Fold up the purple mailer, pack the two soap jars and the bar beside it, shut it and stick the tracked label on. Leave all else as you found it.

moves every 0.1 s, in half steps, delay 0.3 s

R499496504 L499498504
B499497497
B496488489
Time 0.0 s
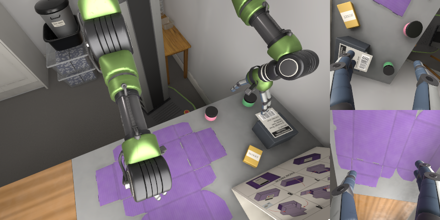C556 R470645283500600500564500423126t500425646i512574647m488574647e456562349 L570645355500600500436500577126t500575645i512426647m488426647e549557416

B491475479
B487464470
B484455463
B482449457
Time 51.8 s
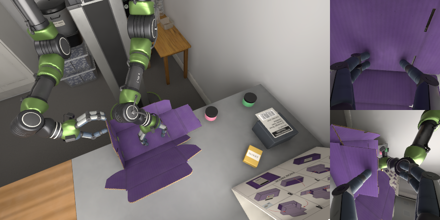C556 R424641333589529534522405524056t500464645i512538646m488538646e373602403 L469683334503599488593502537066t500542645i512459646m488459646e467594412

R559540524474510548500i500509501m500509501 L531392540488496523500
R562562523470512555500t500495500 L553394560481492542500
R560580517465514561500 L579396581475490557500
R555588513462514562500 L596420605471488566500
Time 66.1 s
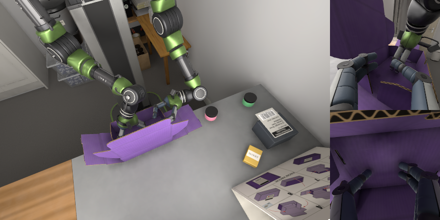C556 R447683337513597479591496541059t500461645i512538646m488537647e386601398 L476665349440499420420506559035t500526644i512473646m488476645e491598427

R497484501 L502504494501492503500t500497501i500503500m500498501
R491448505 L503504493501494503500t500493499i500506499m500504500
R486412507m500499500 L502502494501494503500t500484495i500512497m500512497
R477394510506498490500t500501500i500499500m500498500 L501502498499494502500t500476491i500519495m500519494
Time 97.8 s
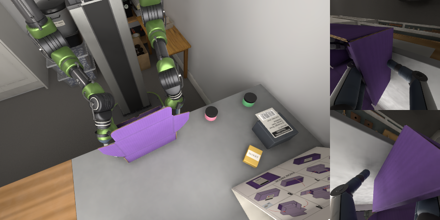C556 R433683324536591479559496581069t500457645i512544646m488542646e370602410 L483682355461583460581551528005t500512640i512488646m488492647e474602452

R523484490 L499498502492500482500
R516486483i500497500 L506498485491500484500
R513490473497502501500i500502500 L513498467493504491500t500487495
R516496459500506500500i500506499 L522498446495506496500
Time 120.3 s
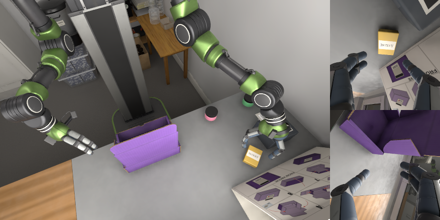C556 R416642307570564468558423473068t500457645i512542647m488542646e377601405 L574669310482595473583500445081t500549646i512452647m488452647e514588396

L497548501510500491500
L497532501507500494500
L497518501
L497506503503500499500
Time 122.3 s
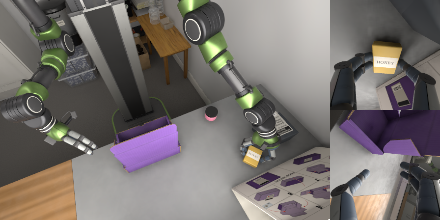C556 R416642307570564468558423473068t500457645i512542647m488542646e377601406 L574683310488598483583500445053t500536646i512467647m488467647e521578384

Lt500484497i500511498m500510498
Lt500483496i500512497m500512497
Li500513497
Lm500513497
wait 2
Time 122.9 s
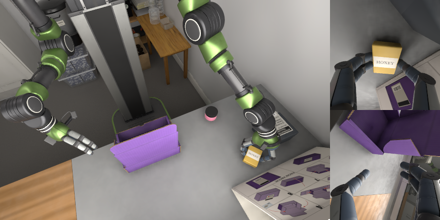C556 R416642307570564468558423473068t500457645i512542647m488542646e377601406 L574683310488598483583500445050t500534645i512467647m488467647e521578384

hold
hold
L497494503
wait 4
L499486502497500501500
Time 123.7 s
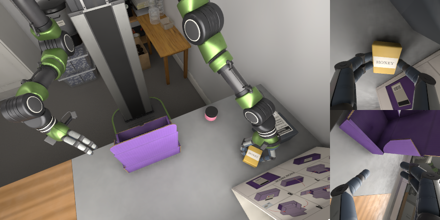C556 R416642307570564468558423473068t500457645i512542647m488542646e377601406 L574683310488598483583500445050t500534645i512467647m488467646e520579385

L499470502495500502500
L495442507
L487414512
L469392524
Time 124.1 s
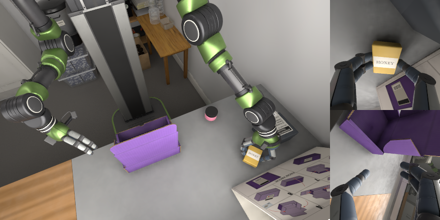C556 R416642307570564468558423473068t500457645i512542647m488542646e377601406 L574681310488598482583500445050t500534645i512467647m488467646e519581387

L448382540500498500500
L420388561500486500500
L395402583499474502500
L369426604499464502500
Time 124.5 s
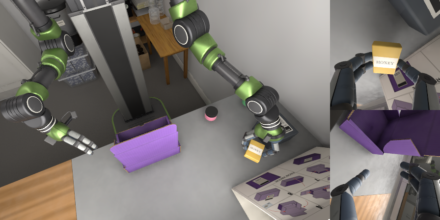C556 R416642307570564468558423473068t500457645i512542647m488542646e377601406 L570666313487597480584500445050t500534645i512467647m488467646e509591399

L352448616497458501500
L338468624497454501500
L327484626497450501500
L314494619499450502500
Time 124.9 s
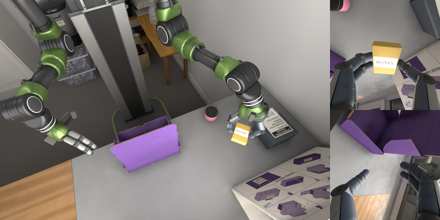C556 R416642307570564468558423473068t500457645i512542647m488542646e377601405 L551653329491597478592500460050t500534645i512467647m488467646e490601419

L306498607499448502500
L302500579497450501500
L301500553498450499500
L298502516498452499500
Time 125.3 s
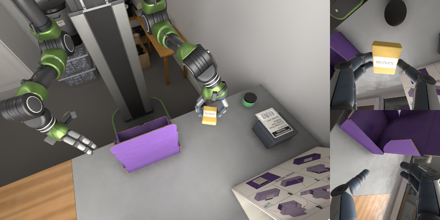C556 R416642307570564468558423473068t500457645i512542647m488542646e377601405 L522651348497597475599500487050t500534645i512467647m488467646e476601445

L297504481498452499500
L300506446497462501500
L307508423499474502500
L324516406
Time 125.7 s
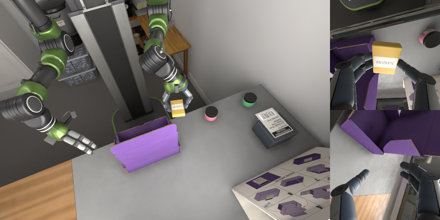C556 R416642307570564468558423473068t500457645i512542647m488542646e377601405 L489651354505596474599499515050t500534645i512467647m488467646e484600450

L346528395
L391552395
L437580402
L474600428499500502500
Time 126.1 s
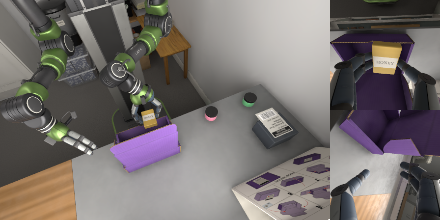C556 R416642307570564468558423473068t500457645i512542647m488542646e377601405 L460654340508596474596499526050t500534645i512467647m488467646e478602427

L492608454
L498596478503500503500
L499578491507500505500
L501556498507500503500
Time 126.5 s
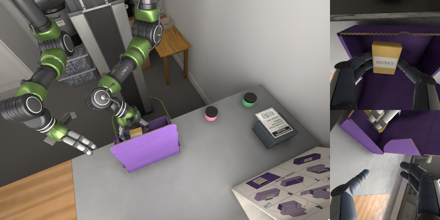C556 R415642307570564468558423473068t500457645i512542647m488542646e377601405 L452666327508596475596499527050t500534645i512467647m488467646e471600414

L502540501507500503500
L501524503
hold
hold
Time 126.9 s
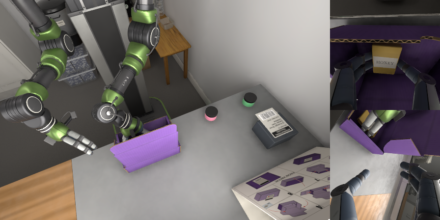C556 R415642307570564468558423473068t500457645i512542647m488542646e377601405 L452679325506597478596500527050t500534645i512467647m488467646e468598407

hold
hold
hold
L502500501
L502502501
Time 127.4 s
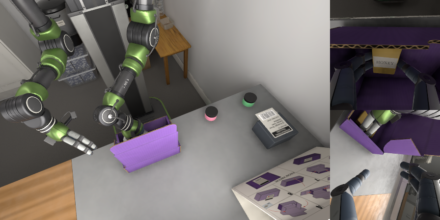C556 R415642307570564468558423473068t500457645i512542647m488542646e377601405 L452681326505598480596500527050t500534645i512467647m488467646e467597405

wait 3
Lt500487498i500512498m500511498
Lt500495499i500505499m500505499
Lt500501500i500499500m500499500
Lt500502500i500498500m500498500
Lt500502500i500497500m500497500
Lt500503500i500496500m500496500
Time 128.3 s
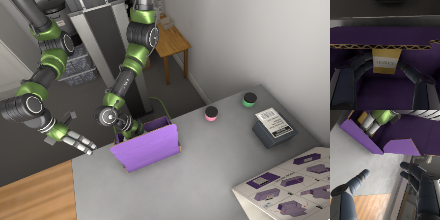C556 R415642307570564468558423473068t500457645i512542647m488542646e377601405 L452682325505598480596500527051t500535645i512467647m488467647e467597405

Lt500506500i500494500m500494500
Lt500505500
hold
Li500498500
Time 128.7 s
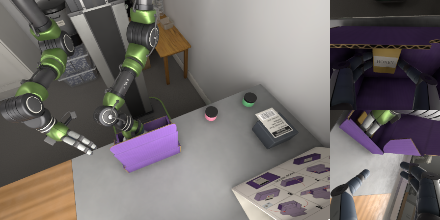C556 R415642307570564468558423473068t500457645i512542647m488542646e377601405 L452682325505598480596500527060t500539645i512462647m488462647e467597405

L501498503
L501484503498500499500
L500466504493500497500
L499442508486500497500
L497420514481500495500
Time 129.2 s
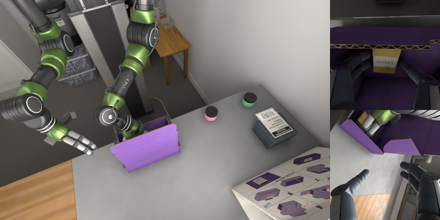C556 R415642307570564468558423473068t500457645i512542647m488542646e377601405 L452681325506598480596500527066t500542645i512459647m488460647e468597405

L495404524479500494500
L497396535477500493500t500502500i500498500m500497500
L509400544481498495500t500509500i500490500m500490500
L526406549488496498500i500491500
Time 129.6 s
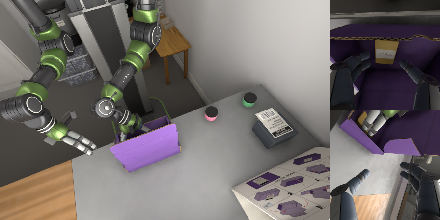C556 R415642307570564468558423473068t500457645i512542647m488542646e377601405 L452670327508595471596500527066t500542645i512459647m488460647e470599413

L555418552496494499500
L585432557500492500500
L616448565501490498500
L640460572500488500500
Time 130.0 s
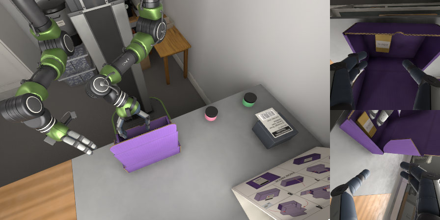C556 R415642307570564468558423473068t500457645i512542647m488542646e377601405 L455654334510592463596501528083t500550645i512451647m488451647e476602424

L657470576500488500500
L670478577500488500500
L681484575501488498500
L689488572501486498500
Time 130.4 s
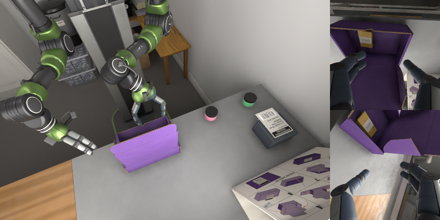C556 R416642307570564468558423473068t500457645i512542647m488542646e377601405 L477647344512593464594501534084t500551645i512450647m488450647e483602439

L696490566501486498500
L701494561501484498500
L704496556501484496500
L705500552501486496500
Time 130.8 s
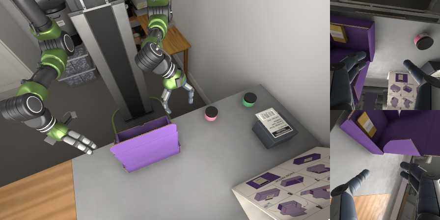C556 R416642307570564468558423473068t500457645i512542647m488542646e377601405 L507645355513593466592502540084t500551645i512450647m488450647e480600453

L705504548501486496500
L701510546501486498500
L691520549501486498500
L678530555501486498500
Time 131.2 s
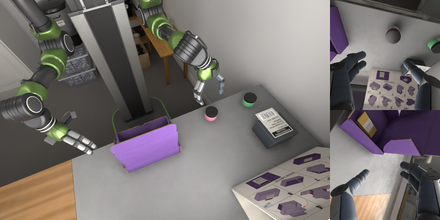C556 R416642307570564468558423473068t500457645i512542647m488542646e377601405 L540644363516593467588501547084t500551645i512450647m488450647e472600447

L657542559501488498500
L637552562501488496500
L611560563501490496500
L586562559501492498500
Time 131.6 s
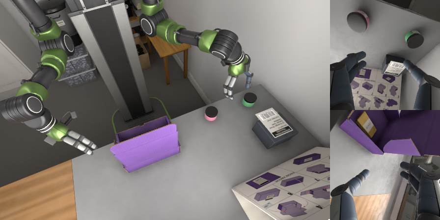C556 R416642307570564468558423473068t500457645i512542647m488542646e377601405 L570649371518593469585502553084t500551645i512450647m488450647e479602434

L556548543501494498500
L529528524
hold
hold
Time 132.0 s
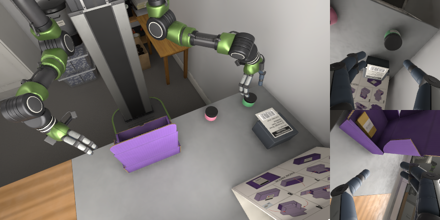C556 R416642307570564468558423473068t500457645i512542647m488542646e377601405 L586658380520593470582501557084t500551645i512450647m488450647e486602429

L499500502
hold
L499506502502500501500
L501524503505500504500
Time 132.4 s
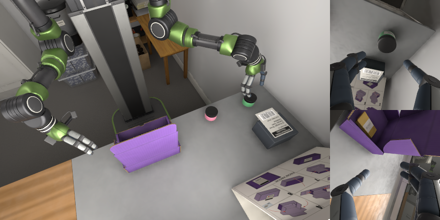C556 R416642307570564468558423473068t500457645i512542647m488542646e377601405 L588660381521593471582500558084t500551645i512450647m488450647e486602429

L503544503508500507500
L503562503512500509500
L505568504513500510500
L503568503513502510500
L501558503512502509500
